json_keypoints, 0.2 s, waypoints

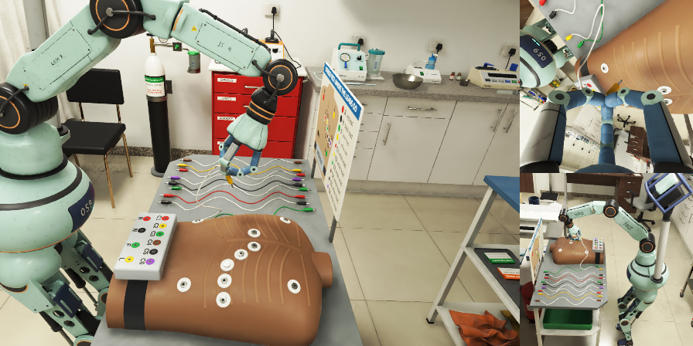R 497 -129 218, -43 -14 -89, 53 -84 -12, 0, tips 0 -9 132, 7 3 130, -6 5 133. Base. Camera 538 -828 631, 5 86 -50, 100 -2 6
{"arm": {"points": [548.1, -112.4, 324.6, 491.3, -121.0, 218.8, 501.9, -137.9, 216.4], "thumb": [0.0, -9.1, 132.3], "index": [6.5, 2.5, 130.3], "middle": [-6.1, 5.0, 132.9]}, "base": [0.0, 0.0, 0.000]}

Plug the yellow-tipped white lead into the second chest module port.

{"arm": {"points": [523.2, -133.1, 324.3, 447.1, -145.3, 231.9, 457.1, -162.2, 228.0], "thumb": [0.0, -1.4, 126.8], "index": [-1.5, -1.1, 124.9], "middle": [4.6, -2.9, 123.6]}, "base": [0.4, 0.5, -0.001]}
